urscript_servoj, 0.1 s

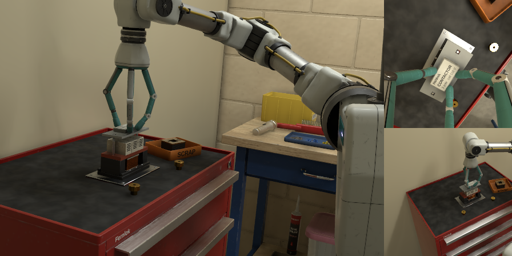R joints 122 48 -95 108 111 -99 -108, 557 -219 120, 0 0 -100, -98 20 0, 36, tips 0 -31 199, 16 13 197, -16 13 197. Torso joints 294. Base. Camera 154 866 392, 22 -95 -22, -97 -24 7
servoj([2.1225, 0.8450, -1.6589, 1.8787, 1.9422, -1.7288, -1.8890])
rq_move(203)
set_thumb([0.000, -0.031, 0.199])
set_index([0.016, 0.013, 0.197])
set_middle([-0.016, 0.013, 0.197])
set_torso([0.294])
set_base([0.000, 0.000, 0.0000])

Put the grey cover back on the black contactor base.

servoj([2.1161, 0.8462, -1.6615, 1.8846, 1.9360, -1.7215, -1.8866])
rq_move(225)
set_thumb([0.000, -0.018, 0.196])
set_index([0.010, 0.006, 0.195])
set_middle([-0.010, 0.006, 0.195])
